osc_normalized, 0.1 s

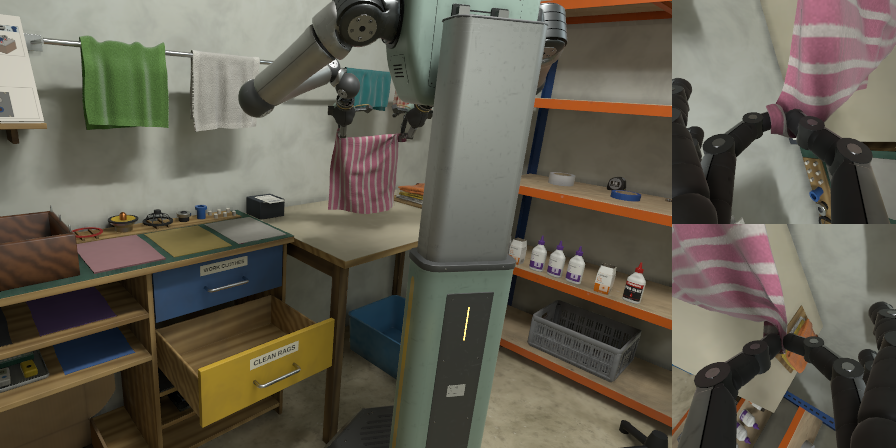R 578 -96 1146, 75 8 -65, 66 -2 76, 0, tips 0 -11 144, 23 78 145, 0 6 145, -23 78 145. L 582 140 1140, 74 -12 -66, -67 2 -75, 0, tips 0 10 144, 23 -83 143, 0 -8 145, -23 -82 143. Base. Camera -992 514 1286, 93 -22 -29, -22 -97 6

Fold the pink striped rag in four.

[0.000, 0.000, 0.000, 0.000, 0.000, 0.000, 1.00, 0.000, 0.000, 0.000, 0.000, 0.000, 0.000, 0.000, 0.000, 0.000, 0.000, 0.000, 0.000, 0.000, 0.000, 0.000, 0.000, 0.000, 0.000, 1.00, 0.000, 0.000, 0.000, 0.000, 0.000, 0.000, 0.000, 0.000, 0.000, 0.000, 0.000, 0.000, 0.000, 0.000, 0.000]
